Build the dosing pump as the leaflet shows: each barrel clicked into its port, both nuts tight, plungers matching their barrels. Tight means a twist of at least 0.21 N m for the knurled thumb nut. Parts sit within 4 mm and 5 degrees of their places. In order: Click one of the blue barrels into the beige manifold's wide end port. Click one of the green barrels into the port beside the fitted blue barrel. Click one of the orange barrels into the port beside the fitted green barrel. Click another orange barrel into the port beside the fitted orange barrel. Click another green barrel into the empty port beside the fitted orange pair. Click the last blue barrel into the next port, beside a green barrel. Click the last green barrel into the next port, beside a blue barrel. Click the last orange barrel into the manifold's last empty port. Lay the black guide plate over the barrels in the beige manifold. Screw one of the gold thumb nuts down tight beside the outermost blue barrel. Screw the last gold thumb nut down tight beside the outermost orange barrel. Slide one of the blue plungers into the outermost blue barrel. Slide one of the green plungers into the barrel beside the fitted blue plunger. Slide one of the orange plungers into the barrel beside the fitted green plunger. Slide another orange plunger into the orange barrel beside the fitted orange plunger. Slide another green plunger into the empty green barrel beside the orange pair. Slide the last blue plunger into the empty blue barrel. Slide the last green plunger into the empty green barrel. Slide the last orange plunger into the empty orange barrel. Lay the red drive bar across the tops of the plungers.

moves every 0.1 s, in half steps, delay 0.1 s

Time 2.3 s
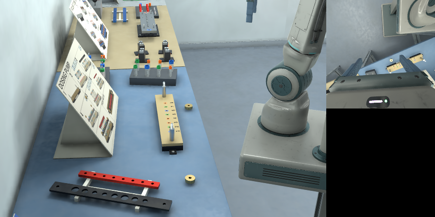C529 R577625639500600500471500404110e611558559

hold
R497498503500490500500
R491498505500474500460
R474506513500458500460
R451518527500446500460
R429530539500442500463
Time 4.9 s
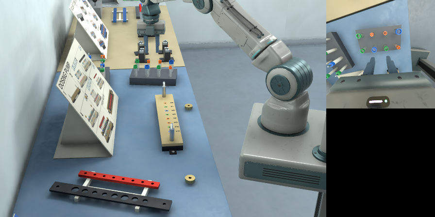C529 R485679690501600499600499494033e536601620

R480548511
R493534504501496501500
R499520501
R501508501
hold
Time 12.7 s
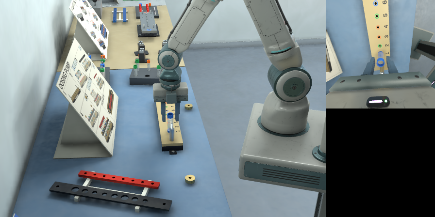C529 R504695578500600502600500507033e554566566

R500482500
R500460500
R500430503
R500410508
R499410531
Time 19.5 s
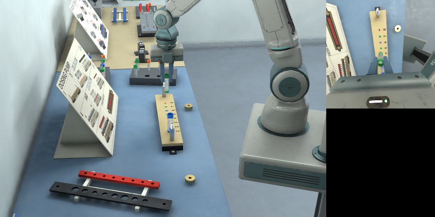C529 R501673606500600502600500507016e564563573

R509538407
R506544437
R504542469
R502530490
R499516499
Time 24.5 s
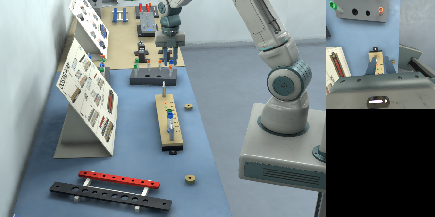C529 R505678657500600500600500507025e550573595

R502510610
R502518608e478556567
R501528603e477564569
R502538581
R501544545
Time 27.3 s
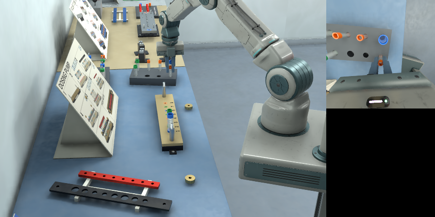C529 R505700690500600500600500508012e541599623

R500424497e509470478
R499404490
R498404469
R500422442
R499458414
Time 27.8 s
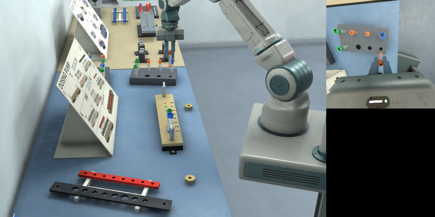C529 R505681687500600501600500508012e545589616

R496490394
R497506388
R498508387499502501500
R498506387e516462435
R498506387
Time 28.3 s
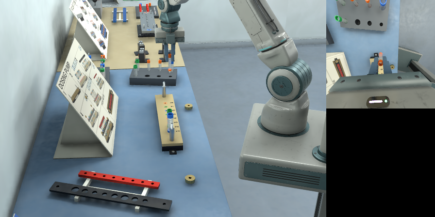C529 R504677660499600501600501507012e550575598

R497506385
R498506387
R498506387
R497508388
R497508388
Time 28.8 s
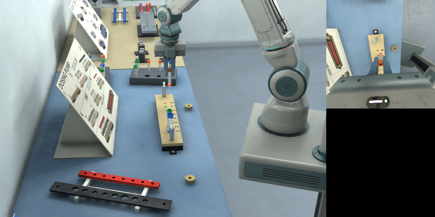C529 R503678629499600501600500507012e556567583

R497506385
R498506387
R496510394
R497518421
R499524452
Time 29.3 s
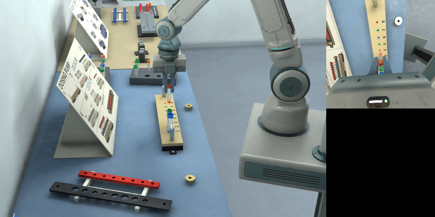C529 R503681599500600501600500507012e562563572

R499522479
R500514494
R500506500
hold
hold
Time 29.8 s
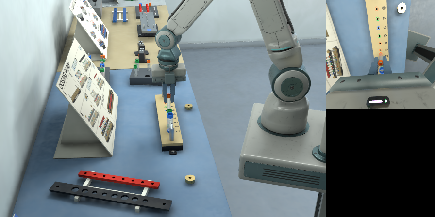C529 R502685593500600501600500507012e560564571

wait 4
R501512501
R501526501
R500534500e475512496
R499532499e475512496
R500526500
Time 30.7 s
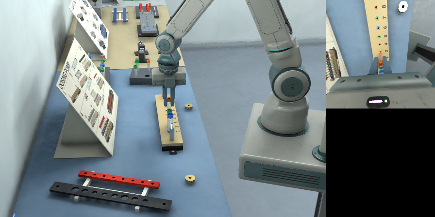C529 R502690593500600500600500507012e556565571

R501522501
R500518500
R500516500
R500516500
R500518500
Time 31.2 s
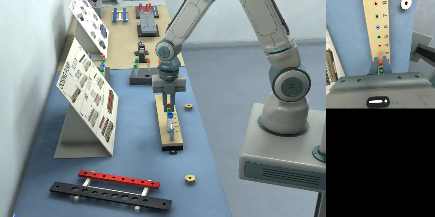C529 R502695593500600501600500507012e552567571

R500510500
R500500500
R500498500
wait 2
R500498500500500500513
hold
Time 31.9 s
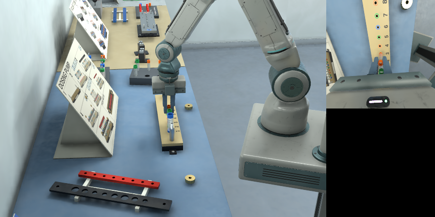C529 R502696593500600500600500507012e551568572

hold
hold
R500490500
R500472500
R501446501
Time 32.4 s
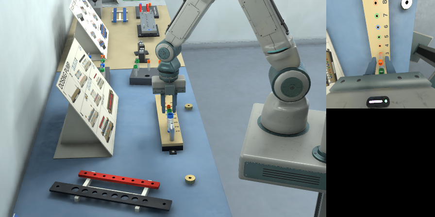C529 R502695593500600500600500507025e552567571

R500418503
R498408518
R497416544
R495444571
R493480595
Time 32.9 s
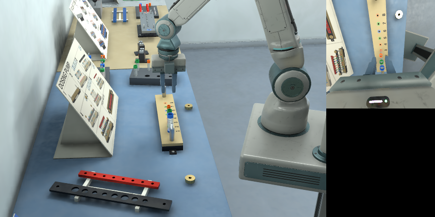C529 R502675597500600501600500507025e565562571

R492504606
R492510612
R494510610e455524540
R492510609e455528542
R491510607e457530548
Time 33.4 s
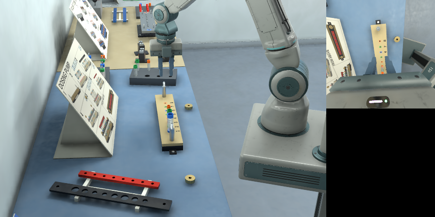C529 R500674625500600500600500507025e557566580

R494510610
R492508609
R492510609
R489510609
R491510610
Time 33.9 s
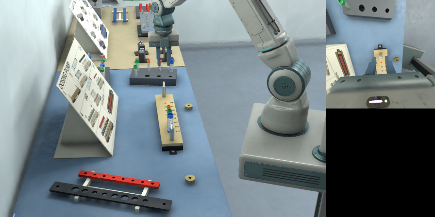C529 R498676654500600500600500507025e547575595

R492510609501500499500
R492510609e474562566
R491510607e477568569
R489510606e483576573
R491518604500498500500e488588577
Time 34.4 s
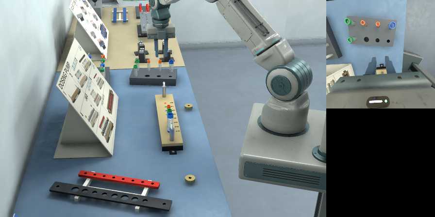C529 R496679684500600500600500507025e540592614

R490530600
R490540578
R496544542
R498534513
R499520501
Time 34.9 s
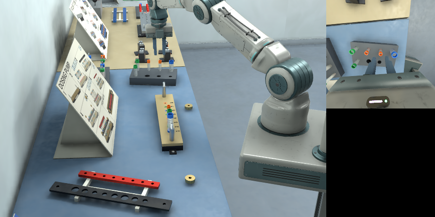C529 R494687706501600499600500507025e538614632

R499510501
hold
hold
hold
R500516500
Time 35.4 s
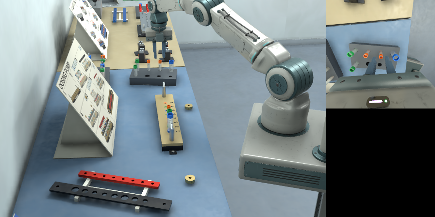C529 R494690706500600500600500507025e538616632

R501534501
R501544501
R503540500
R501530499
R500516500
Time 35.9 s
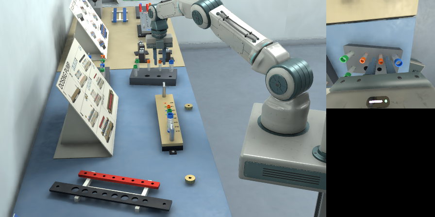C529 R494699706500600500600500507025e537619633

R499506501
hold
hold
R500498500500500500475
hold
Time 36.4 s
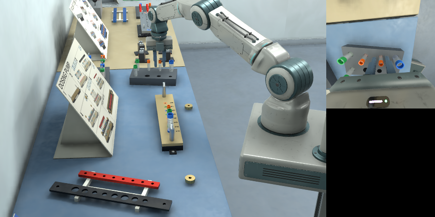C529 R494700707500600500600500507025e537620634

hold
hold
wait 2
R500482500
R501458499
R500424497
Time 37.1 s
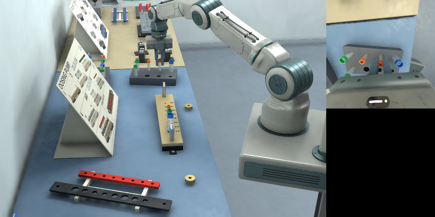C529 R494698707500600500600500507012e537619633

R502404490
R502402470500500500500
R505418444e505418446
R507450417500500500500e502408427
R509482398
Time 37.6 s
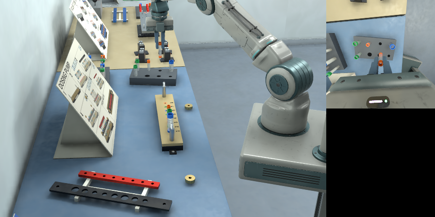C529 R495675698500600500600500507012e540604626

R511496389
R511498389
R511498389
R509498387
R509498387
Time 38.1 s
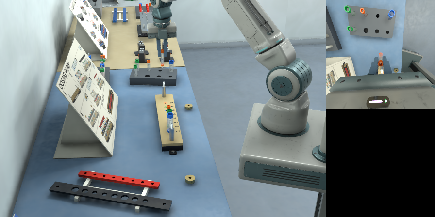C529 R497674668500600500600500508012e544582605

R508498388500502500500
R508498388
R509500387e529464437
R509502387e529468440
R508504388e531472449
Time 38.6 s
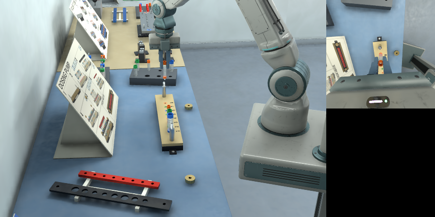C529 R499674638500600501600500507012e552570587

R508508388e533476453
R508512388499500501500e530480459
R506520390e522486463
R508528400
R505536429
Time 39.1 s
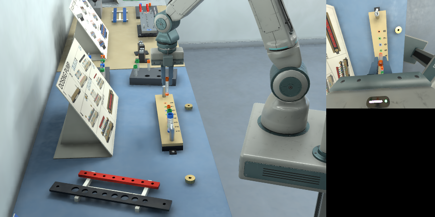C529 R501678608499600501600501507012e560564574

R503538462
R500528486
R500516497
hold
hold
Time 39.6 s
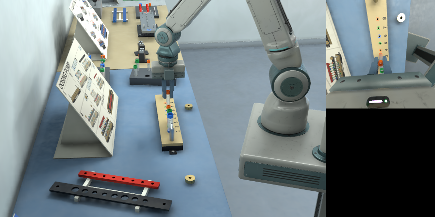C529 R502685600500600501600500507012e558565572

hold
hold
R500500500
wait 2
R500512500
R500524500
R500532500
R501532501
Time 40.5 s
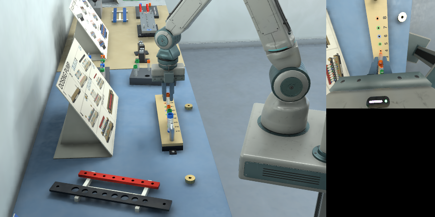C529 R502689600500600501600500507012e556566573

R501528501
R500522500
R500518500
R500516500
R500516500
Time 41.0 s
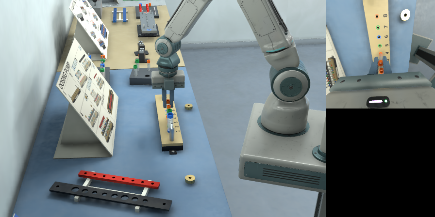C529 R502695600499600500600501507012e551568574

R500518500
R500510500
R500500500
R500498500
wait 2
R500498500500500500513
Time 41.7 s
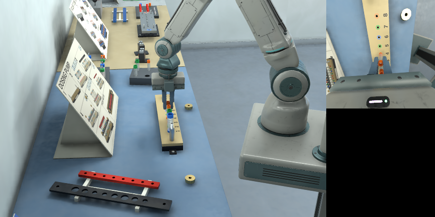C529 R502696600500600500600500507012e550569575

hold
hold
hold
R500490500
R500474500
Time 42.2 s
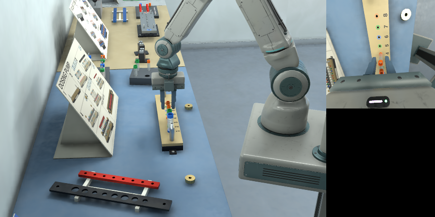C529 R502696600500600500600500507025e550569575

R500448500
R500420503
R495408515
R486416538
R477444563499500499504
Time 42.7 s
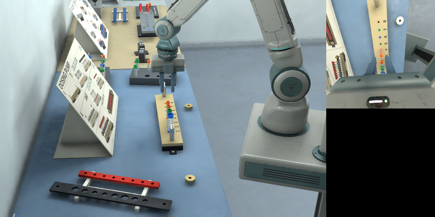C529 R501677603499600501600501507025e561563572

R469482584e463518521
R464508596
R463516601
R464514602
R466514601
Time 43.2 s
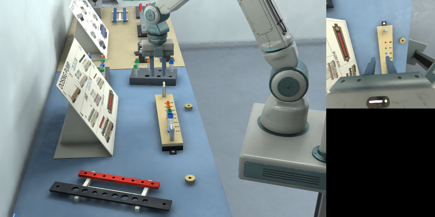C529 R492675626500600500600500507029e552568580

R464514599
R464514599503500500500
R464514599
R463514598
R461514599
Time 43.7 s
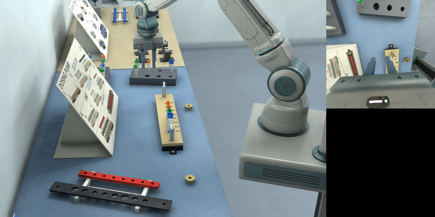C529 R483678653500600500600500507029e540581595

R461514599500498500500e461574564
R463516598e462584565
R463516598
R466514589
R471514571
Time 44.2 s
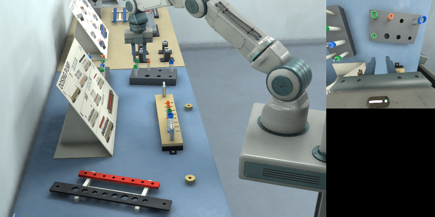C529 R473682680500600500600500507029e530602614

R474514557
R479516547
R486526532
R494532517
R497522506
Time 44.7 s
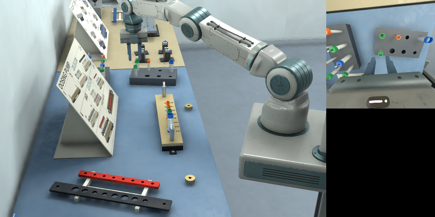C529 R468687693500600500600500507029e528628628

R497512503
hold
hold
hold
R501516501
